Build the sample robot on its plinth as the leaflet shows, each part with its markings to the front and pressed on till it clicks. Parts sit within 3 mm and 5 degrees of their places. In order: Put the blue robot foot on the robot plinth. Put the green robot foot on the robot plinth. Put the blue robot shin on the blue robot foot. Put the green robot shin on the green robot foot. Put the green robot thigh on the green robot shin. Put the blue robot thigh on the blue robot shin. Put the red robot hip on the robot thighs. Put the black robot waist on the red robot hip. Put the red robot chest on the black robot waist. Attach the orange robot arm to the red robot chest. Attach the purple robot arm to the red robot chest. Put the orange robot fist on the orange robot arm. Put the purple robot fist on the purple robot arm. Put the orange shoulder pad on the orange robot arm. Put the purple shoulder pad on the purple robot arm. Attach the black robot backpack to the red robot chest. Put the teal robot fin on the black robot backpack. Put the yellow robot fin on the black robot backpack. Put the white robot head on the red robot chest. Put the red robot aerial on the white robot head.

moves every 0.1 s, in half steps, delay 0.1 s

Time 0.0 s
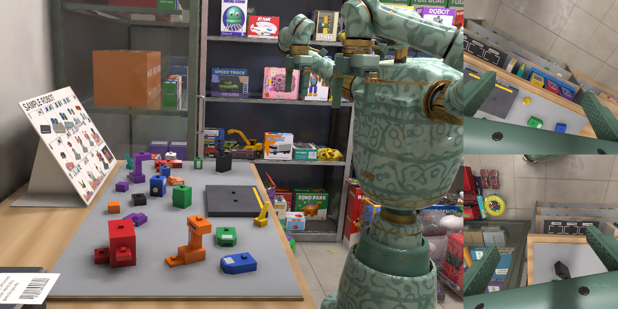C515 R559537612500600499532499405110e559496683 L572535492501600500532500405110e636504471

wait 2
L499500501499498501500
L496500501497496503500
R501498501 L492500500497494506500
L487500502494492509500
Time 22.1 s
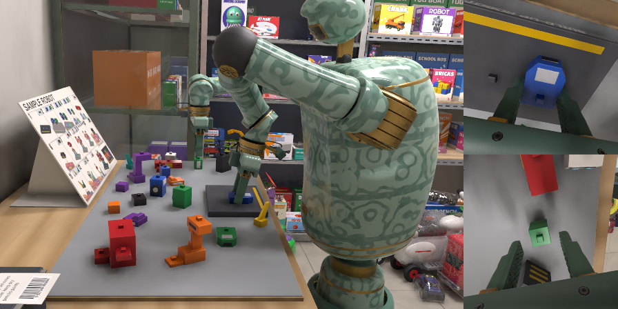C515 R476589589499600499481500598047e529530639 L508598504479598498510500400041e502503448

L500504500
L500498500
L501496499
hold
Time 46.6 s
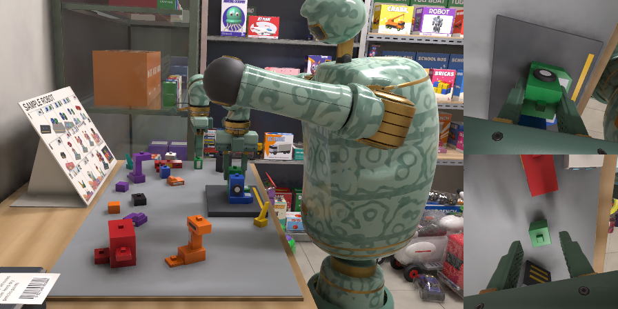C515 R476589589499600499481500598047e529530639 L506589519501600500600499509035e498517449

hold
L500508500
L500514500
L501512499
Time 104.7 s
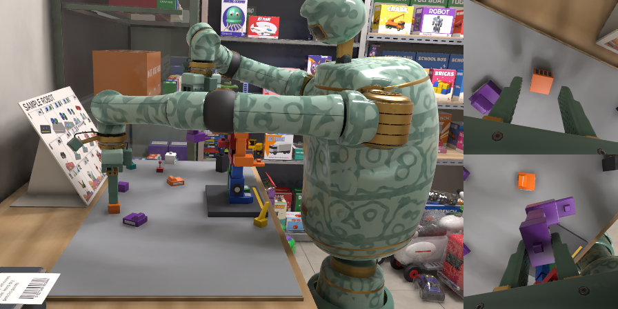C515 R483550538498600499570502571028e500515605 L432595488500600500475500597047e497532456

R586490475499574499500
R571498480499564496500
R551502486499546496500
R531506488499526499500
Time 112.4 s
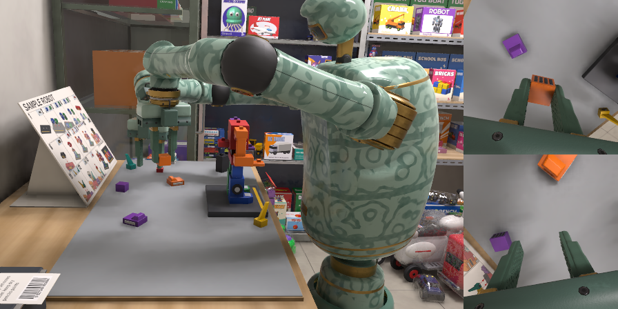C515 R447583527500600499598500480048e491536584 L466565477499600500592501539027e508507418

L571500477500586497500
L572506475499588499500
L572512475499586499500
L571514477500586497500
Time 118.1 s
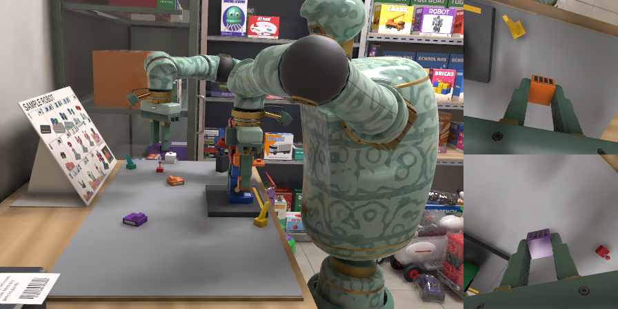C515 R454571533499600500415500553027e494518593 L510573462501600500509500400027e528507393

R530498507500414500500
R530500507500412500500
R530500507501414499500
R530498507501414499500
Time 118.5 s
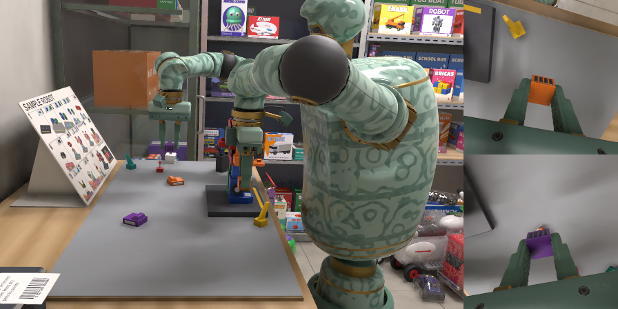C515 R461571534499600499401499489027e496515598 L510573462501600500509500400027e528507393

R530500507500414500500
R530500507500414500500
R528498505501416499500
R528500505501416499500
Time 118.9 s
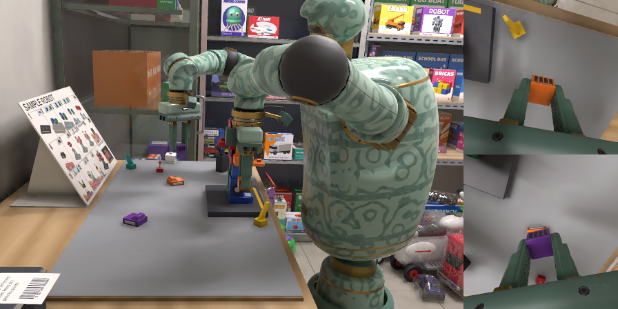C515 R467571536499600499429498430027e498513601 L510573462501600500509500400027e528507393

R528500505500416500500
R527500507500420500500
R523498506501436499500
R517498503501454499500
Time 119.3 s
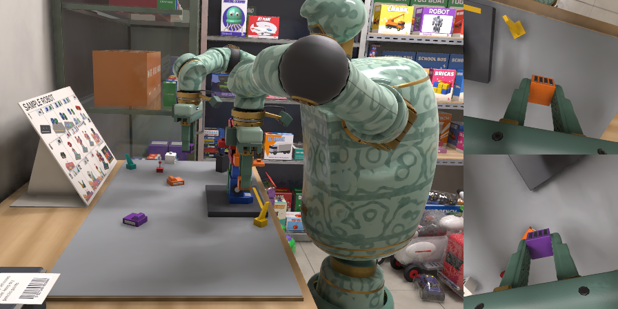C515 R473572537499600499485499401027e500510604 L510573462501600500509500400027e528507393

R510500501500472500500
R506500503500488500500
R501498501500496500500
hold
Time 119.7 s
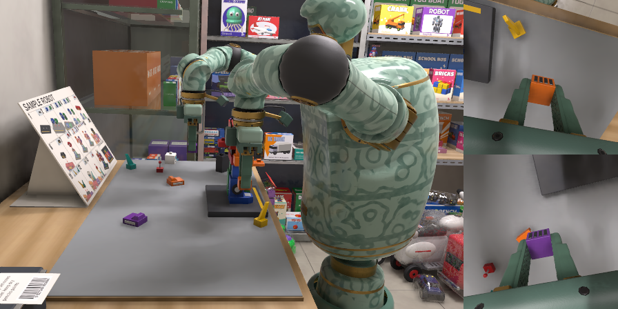C515 R475572538499600499509499400027e501510605 L510573462501600500509500400027e528507393

R501500499
hold
R501498501 L501498501
R501488501e501496501 L501488501501500501500e503498497
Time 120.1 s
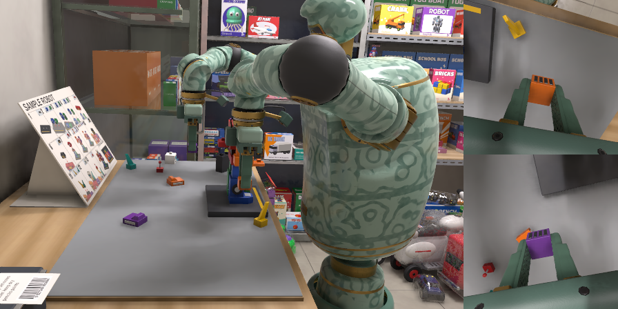C515 R475572537499600499509499400027e501510605 L510573462501600500509500400027e528507393

R503472500e507478499 L503472500e507490496
R504456499e511460497 L504458499e508482497
R503448500e513454496 L503452500e507478499
R500456500e511458497 L501456501e506472503
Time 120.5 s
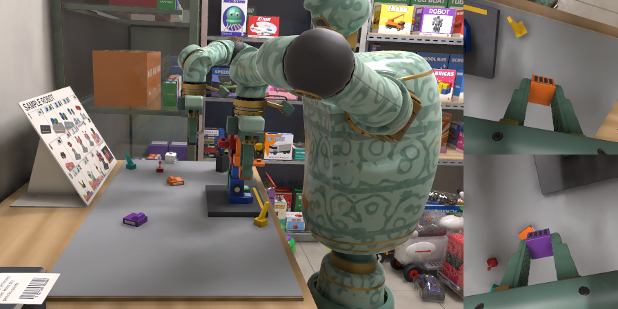C515 R476564537499600499509499400027e503505605 L511566462500600500509500400027e529505392

R500460500e510458496 L500458500e507470501
R501460501e510456496 L500460500e507468501
R501460501e510456496 L500458500e507466501
R500466500e508460494 L500466500e506470503
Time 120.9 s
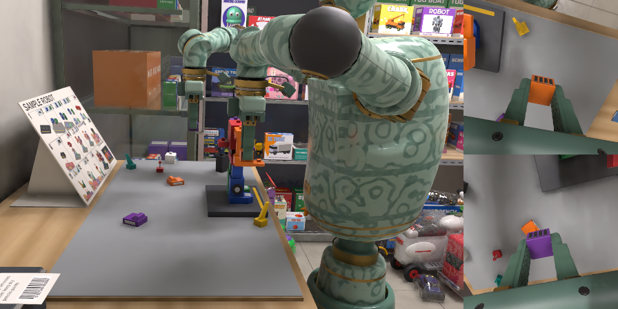C515 R476555538499600499509499400027e505495604 L511556462500600500509500400027e531498393

R499480499e506470494 L500480500e501482501
Le499500501
R500500500
hold
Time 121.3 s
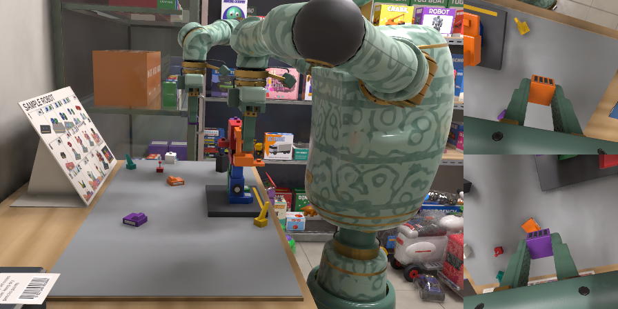C515 R476552537499600499509499400027e506489602 L511553462500600500509500400027e531494393

hold
hold
R516482498
R531464497
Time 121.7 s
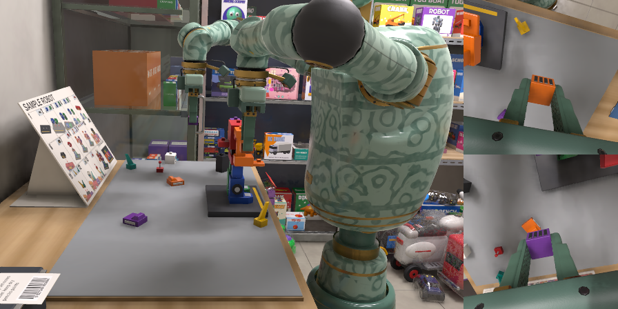C515 R476551538499600499509499400027e506489603 L510553462500600500509500400027e531495393

R559442494
R586430490
R610442488500500497500
R620468486
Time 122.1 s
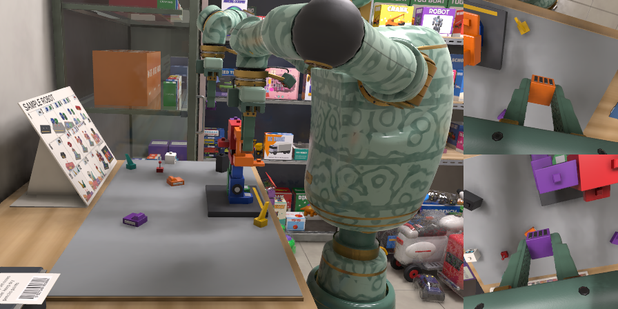C515 R491539536498600499509499400027e510483605 L510553462500600500509500400027e531495393

R613500488
R598528489
R569556492
R542576494
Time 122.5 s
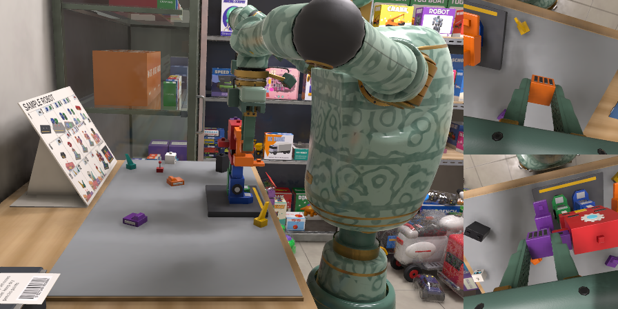C515 R514541534499600500509500400027e511481606 L511553462500600500509500400027e531495393

R523582497
R507574499
R503554500
R501530501
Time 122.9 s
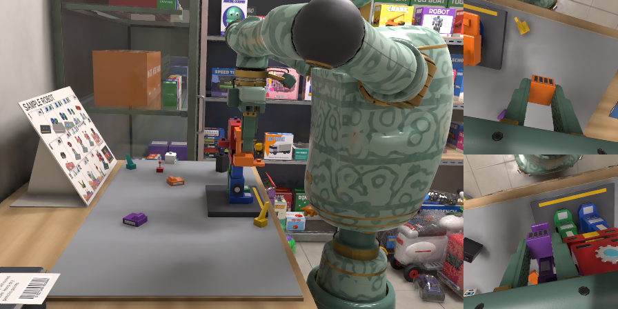C515 R517558533500600500509500400027e506490603 L510553462500600500509500400027e531495393

R501514501
hold
hold
hold
R496502499
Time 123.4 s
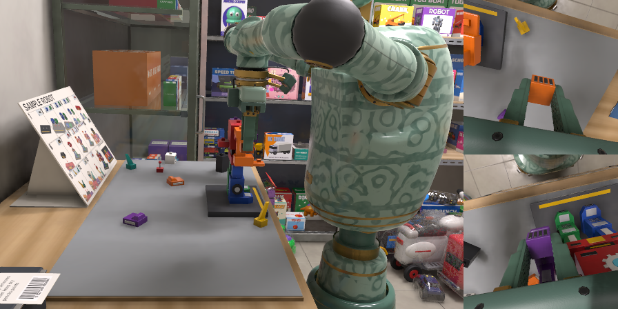C515 R517561533500600500509500400027e505493603 L510553462500600500509500400027e531495393

R493504499
R496504499
R499506499
R500506500
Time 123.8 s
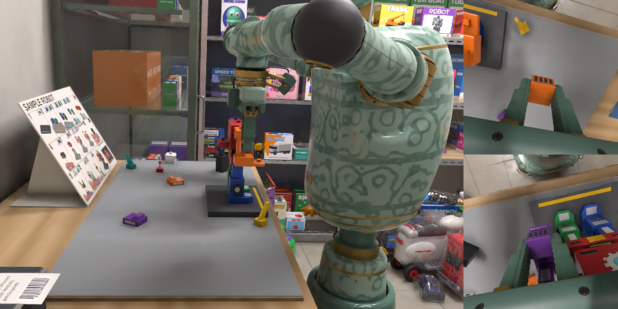C515 R516562533500600500509500400027e505493603 L510553462500600500509500400027e531495393

R500506500
R500508500
R501508501
hold
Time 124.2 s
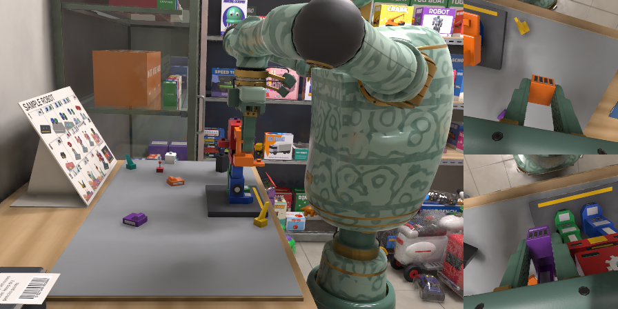C515 R516564533500600500509500400027e505494603 L510553462500600500509500400027e531495393

hold
hold
hold
R501506499
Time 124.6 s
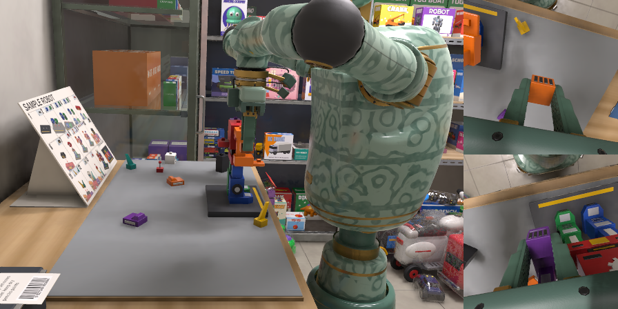C515 R516564533500600500509500400027e505495603 L510553462500600500509500400027e531495393

R501510499
R500508500
hold
R500498500
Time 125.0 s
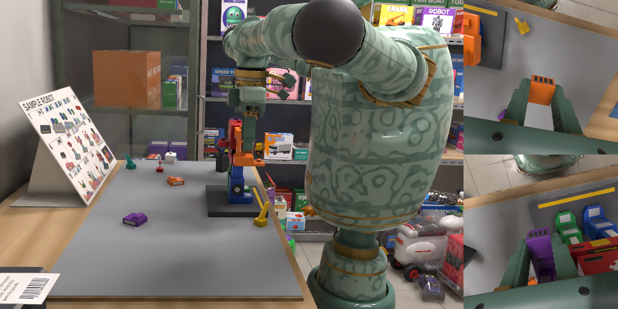C515 R516566533500600500509500400027e504495602 L511553462500600500509500400027e531495393

R500490500
R501490499
hold
hold
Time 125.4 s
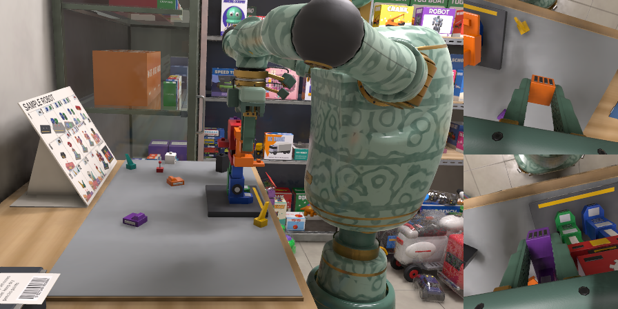C515 R516565533500600500509500400027e504495602 L510553462500600500509500400027e531495393

R501494501499500501515
hold
hold
hold
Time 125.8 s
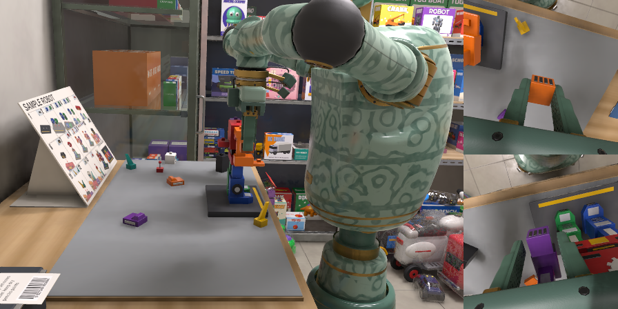C515 R516564533500600500509500400042e504494602 L511553462500600500509500400027e531495393

hold
hold
hold
R501490499
R500478500
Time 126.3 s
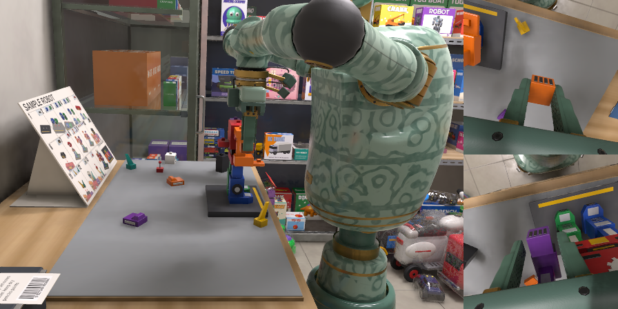C515 R516564533500600500509500400042e505494602 L510553462500600500509500400027e531495393

R500460500
R500444500
R500430500500502500500
R496422501500508500500
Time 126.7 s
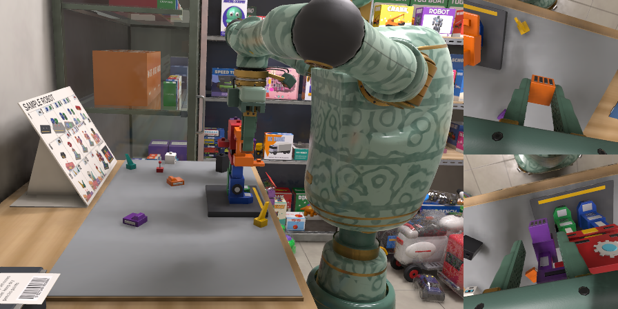C515 R516554533499600500509500400042e506490603 L510553462500600500509500400027e531495393

R484422504501522499500
R473430507501540499516
R459448510500558500500
R448466513500574500500 L500498503
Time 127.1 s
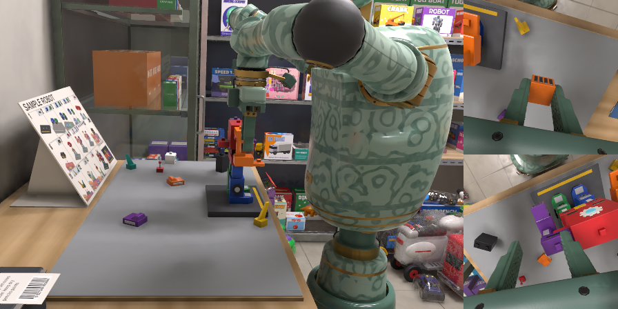C515 R512538534500600500486500401058e511481606 L511553462500600500509500400027e531495393

R444490515500584500500 L504488513
R442510516500586500500 L510474527
R441532517501588501500 L519456552500500497500
R441554517501586501500 L526444576
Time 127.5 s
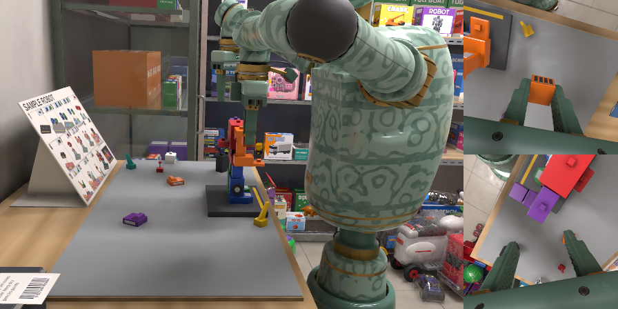C515 R499537537500600499429500429058e512482608 L512549466500600500509500400027e529493395

R439572516501586501500 L533454595
R441584517500586503500 L536482600
R442590516500586503500 L530522583
R442590513499586501500 L523556559
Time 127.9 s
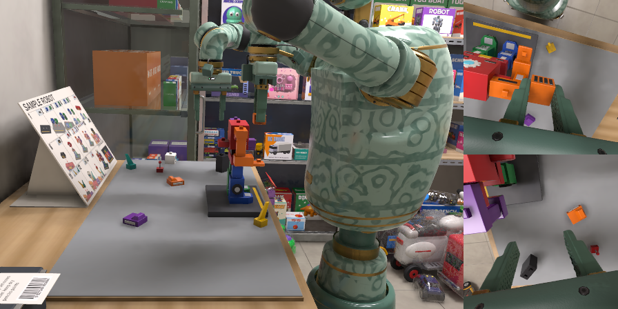C515 R485553541500600500401500489058e508492609 L519542487501600499509499400027e518486413

R441592512500588503500 L514580534
R441590515500586503500 L507586516
R442592513500584503500e487556485 L503568506
R446590512500578503500 L501540501
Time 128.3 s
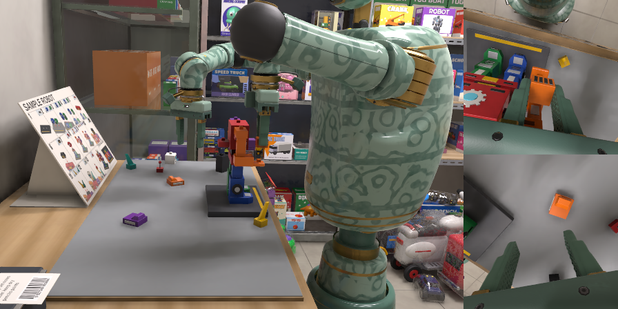C515 R472573544500600499416501553058e505506607 L521559493502600500509500400027e510495422

R456582510500566503500 L503520500
R469568509500546503500
R483548503499526501500
R494530500499512501500
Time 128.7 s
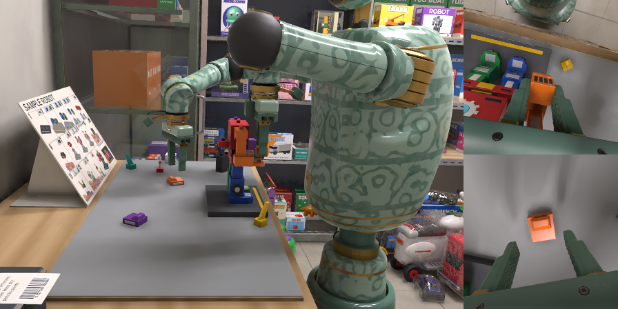C515 R463590546500600500447501585058e503517604 L521563493501600500509500400027e509498423

R499512499 L501500499
hold
R501500499
hold
hold
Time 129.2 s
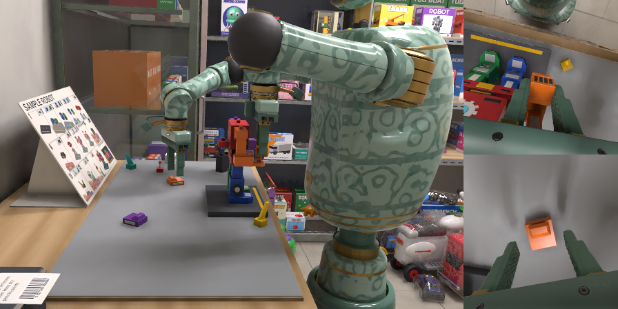C515 R462592546500600499450501586058e503520603 L521563493501600500509500400027e509498422

hold
L497502500
L494504500
L496506499
L497506500
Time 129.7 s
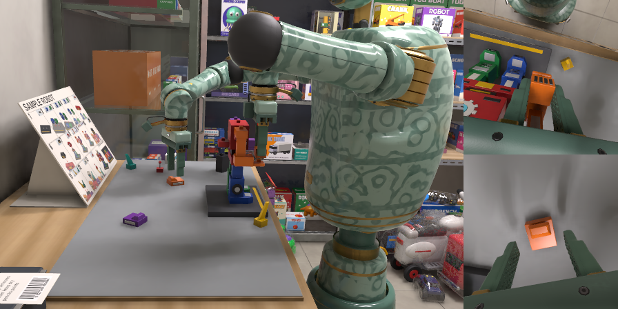C515 R462592546500600499450501586058e503520603 L520563493501600500509500400027e509499422

L500506500
L501506501
L501506501
L500506500
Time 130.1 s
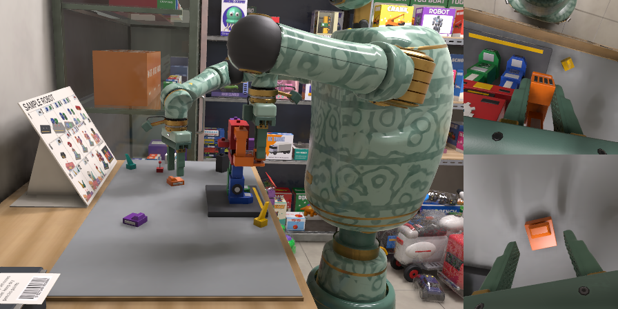C515 R462592546500600499450501586058e503520603 L520565493501600500509500400027e509499422

L501504499
hold
hold
hold
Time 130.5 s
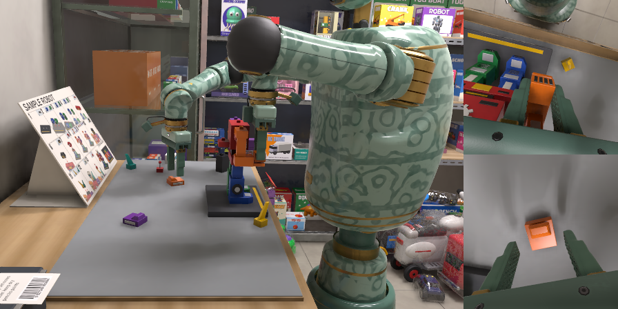C515 R462592546500600499450501586058e503520603 L520566493501600500509500400027e509500422

L501506501
L501510501
L500508500
hold
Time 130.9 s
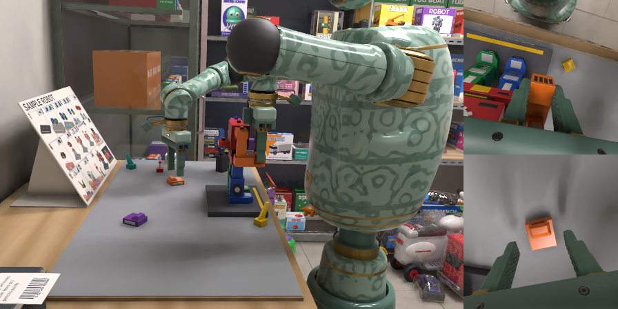C515 R462592546500600499450501586058e503520603 L520567493501600500509500400027e509501423

L500498500
L503490500
L503490500
hold
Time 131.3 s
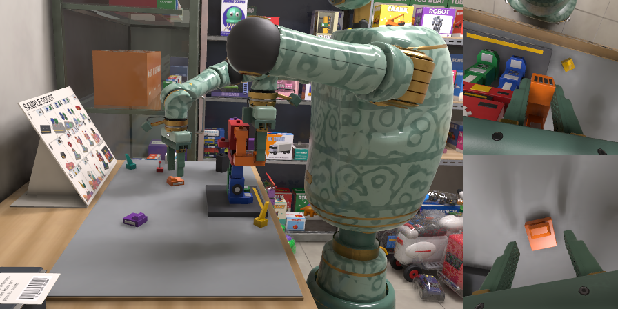C515 R462593546500600499450501586058e503520603 L520566493501600500509499400027e509500423

hold
L503494500501500501515
hold
hold
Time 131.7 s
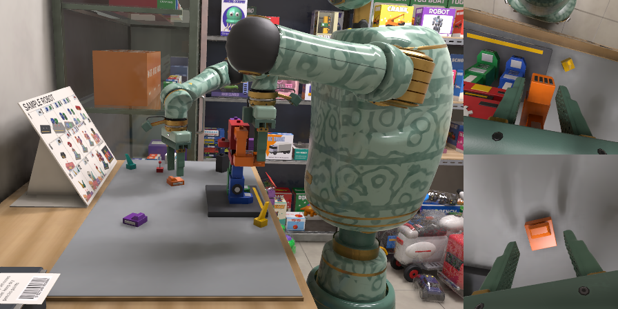C515 R462592546500600499450501586058e503520603 L520566493501600500509500400042e509500423

hold
hold
hold
hold
R501508501 L500490500
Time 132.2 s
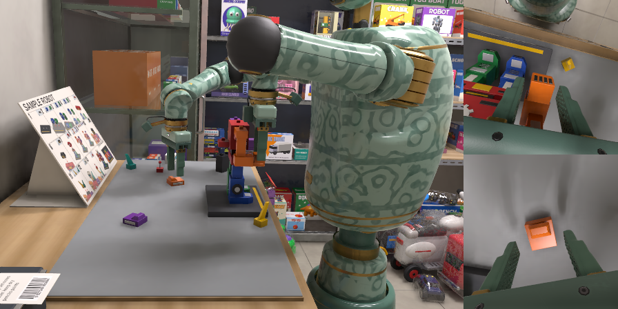C515 R462592546500600499450501586058e503520603 L520566493501600500509500400042e509500423

R501518501 L500478500
R500526500 L500460500
R500528500 L500442500
R501524501 L500428500500498500500
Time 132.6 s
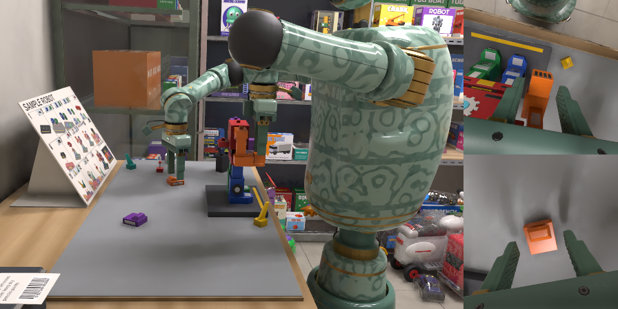C515 R462596546500600499450501586058e503522602 L520561493501600500509500400042e510497422

R503518500 L494422500500494500500
R500510500 L480424494500478500500
R500502500500500500460 L465430490499462499516
R500498500500500500460 L446446486499442499500
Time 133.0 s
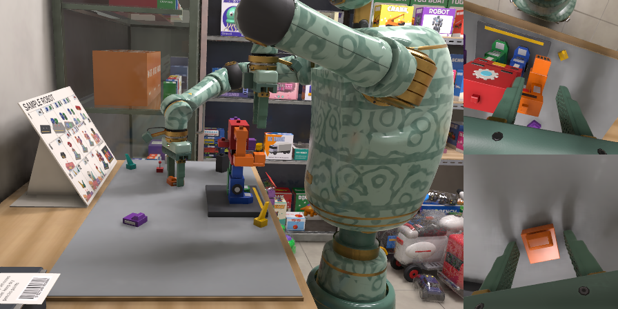C515 R462600546500600499450501586058e503524602 L518544493501600501517500401042e513487420

R501498501500500500460 L431466482500426500500
R501500501500500500490 L425490479499420501500
R500500500501500501490 L422510476499418501500
R500498500501500501490 L421534478499416501500
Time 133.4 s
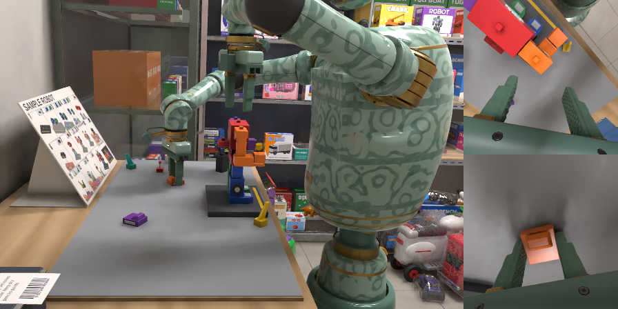C515 R462600546500600499450501586038e503524602 L503536489501600500564499423058e516484418

R501498499500500500500 L419554479499414501500
L419572479500414503500
L421586478500414503500
L421592478499416501500
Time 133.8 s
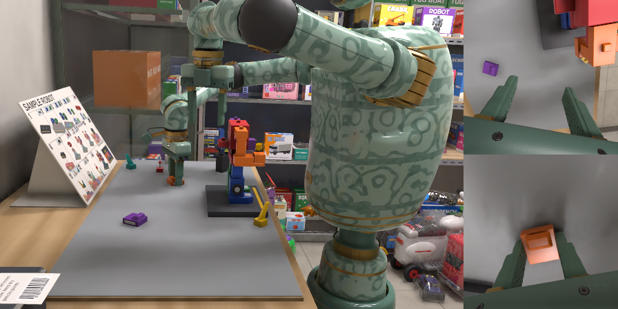C515 R462600546499600499450500586038e503524602 L486547484502600500598498479058e513492417

L421592478499416501500
L422592479500416503500
L422592479500416503500e487574521
L422592479500418503500
